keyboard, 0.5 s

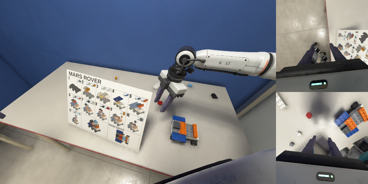R 110 441 322, -21 97 -8, 35 0 -94, 53. L -393 256 115, 0 100 0, 26 0 97, 70. Base. Head -15 47. Camera 564, 0 73 68, 100 0 0

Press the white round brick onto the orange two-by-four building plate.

R> a72 f26 w83 i5 q32 l7
